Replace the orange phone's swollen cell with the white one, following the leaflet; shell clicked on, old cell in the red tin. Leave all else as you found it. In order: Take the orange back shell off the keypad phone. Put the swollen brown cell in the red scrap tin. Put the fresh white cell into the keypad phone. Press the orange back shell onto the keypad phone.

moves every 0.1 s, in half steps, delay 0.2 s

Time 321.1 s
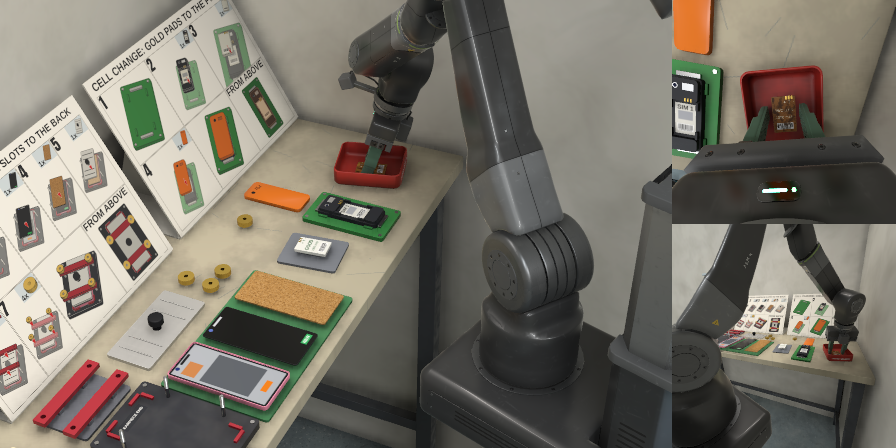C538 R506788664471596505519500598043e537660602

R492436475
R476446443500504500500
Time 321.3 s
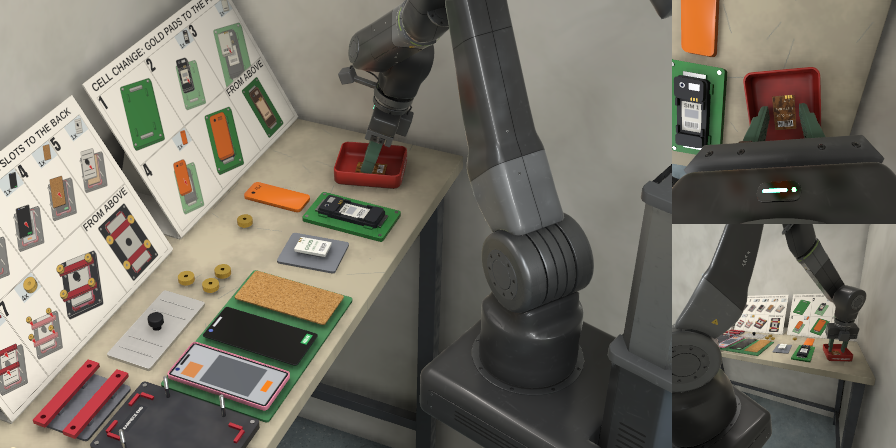C538 R507784664471596505518500598043e538659601

R461468410500506500503
R454486391500508500500
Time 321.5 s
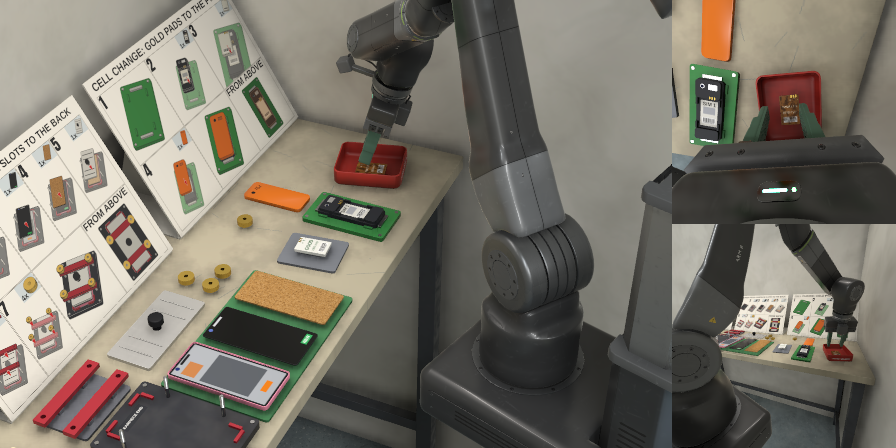C538 R505777661471595505519500598043e539656595

R453494386500508500500
R453498386500506500500
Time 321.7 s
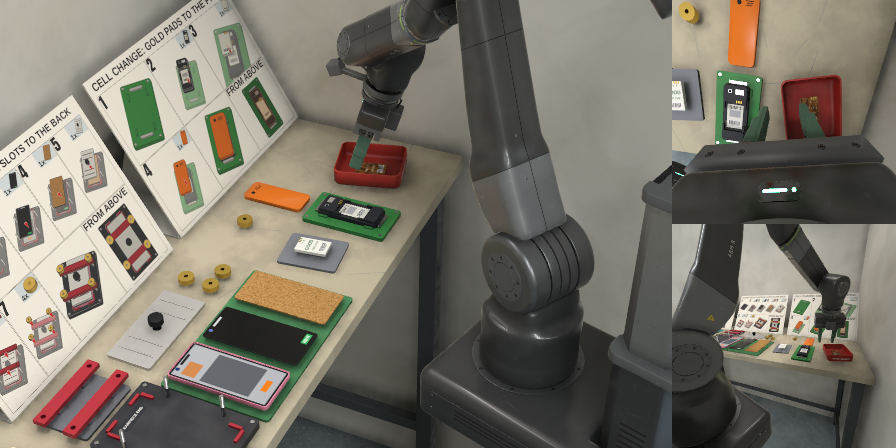C538 R500775651471596506522500598043e540652588

R453498389500506500500
R453500389500506500500
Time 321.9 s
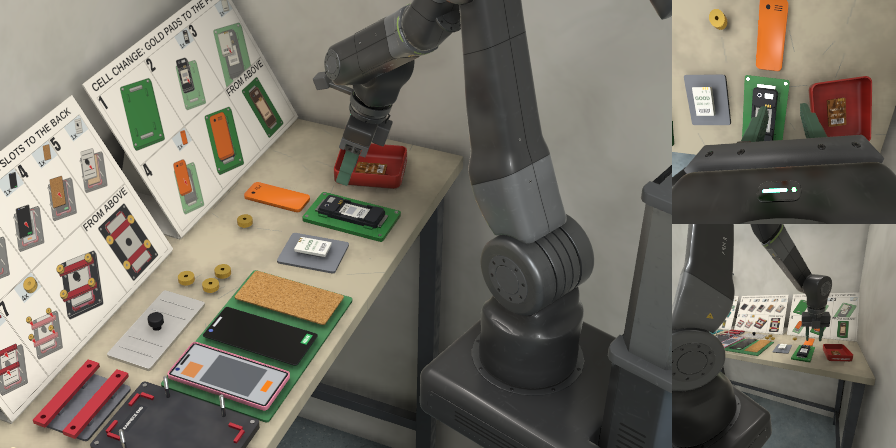C538 R495774638472596508525500597046e540650580

R455500393499506502500
R461504405499506502500
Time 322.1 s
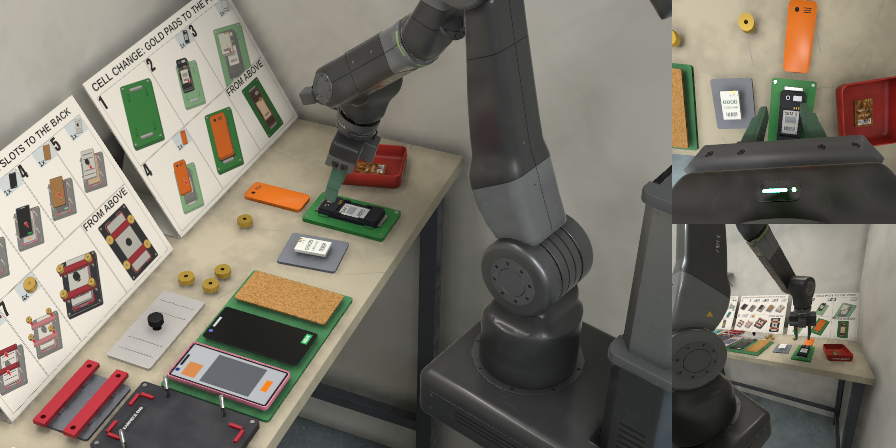C538 R490774627472596508527499596046e540648573

R469510424499506502503
R479516450
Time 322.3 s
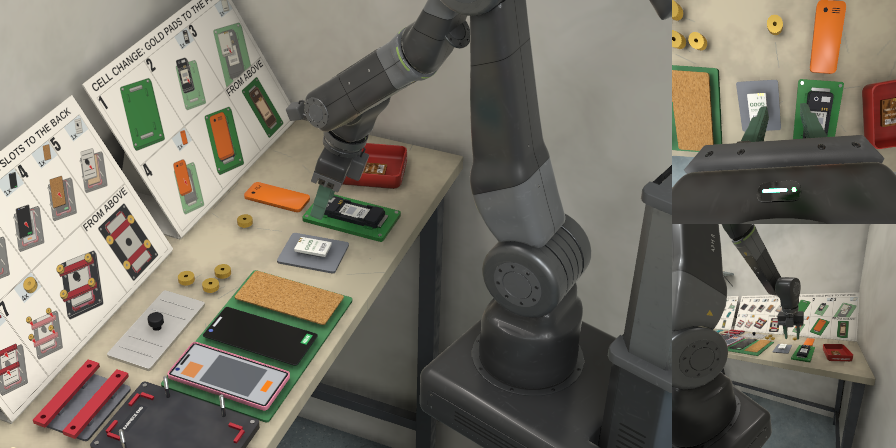C538 R485774616472596509529499596046e541647567

R489518476
R497512490
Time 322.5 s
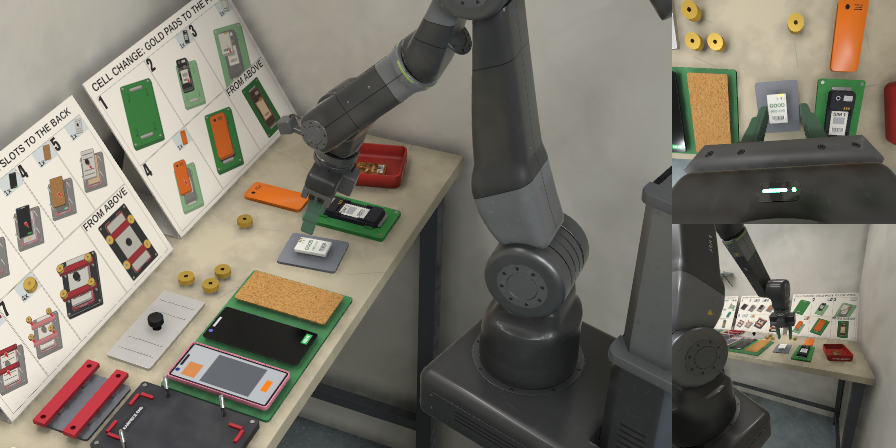C538 R482776608472595510531499595046e540647563

R500504497
hold
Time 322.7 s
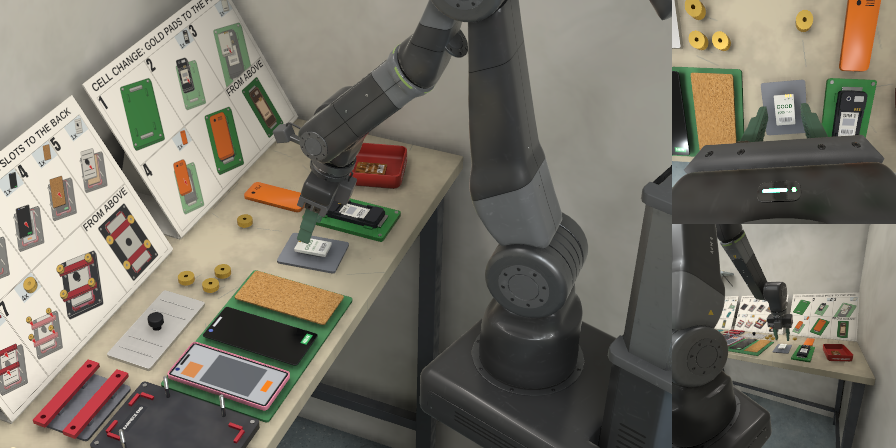C538 R481778606472596510531500595049e538647563

hold
hold
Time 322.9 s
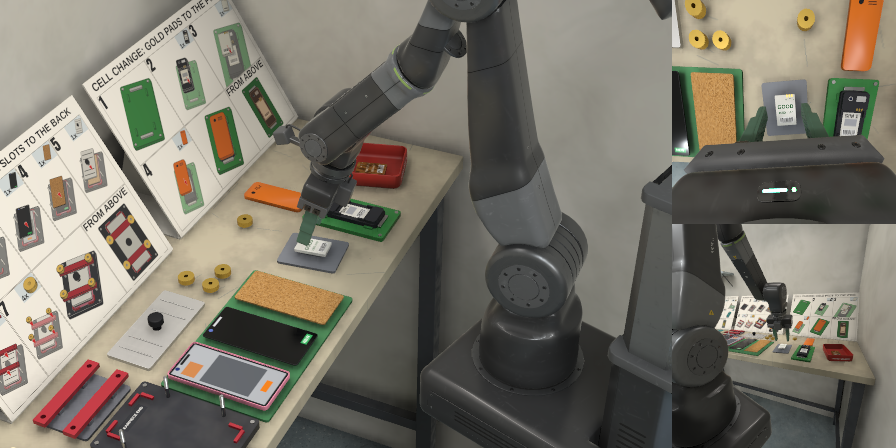C538 R481778606472595509531500595049e538647563

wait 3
R500500503
hold
hold
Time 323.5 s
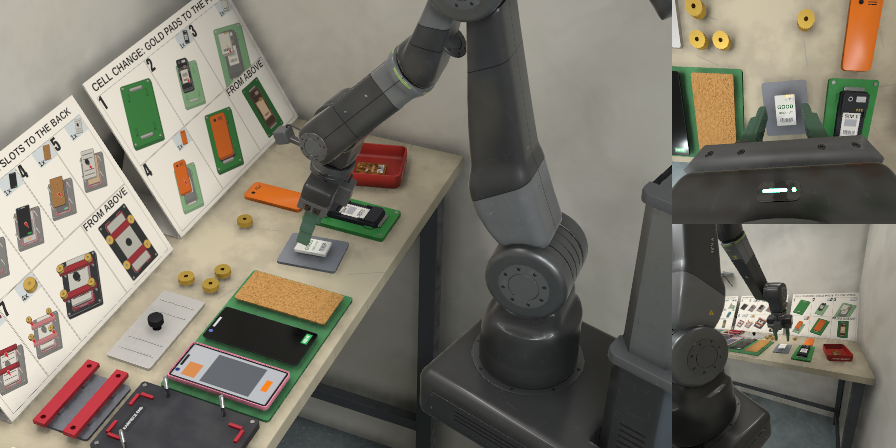C538 R481778606472595509531500595049e538647563

hold
R503508500500502500497
